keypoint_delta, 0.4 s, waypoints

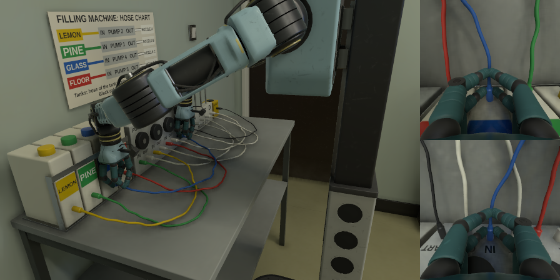R -124 445 1191, -5 100 3, -37 1 -93, 0, tips 19 -2 130, 19 7 131, -19 12 130, -19 -11 130. L -295 444 799, 3 100 -1, -43 0 -90, 0, tips 19 3 131, 19 -7 131, -19 -12 130, -19 11 130. Base. Camera 501, -2 37 93, 100 5 0

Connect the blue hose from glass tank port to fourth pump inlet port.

R500498499497501501497500501t500525481i500461467m500461470r500538472 L499500500500500501500500501t500474480i500538468m500538472r500464473 B500501500
